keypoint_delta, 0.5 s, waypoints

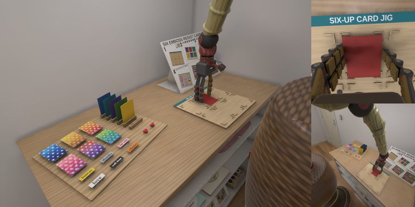R 224 457 874, 1 100 0, 71 -1 70, 76. Base. Camera 489, -2 49 87, 100 5 0

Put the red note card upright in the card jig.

R500502500503501504497501497 B500500500
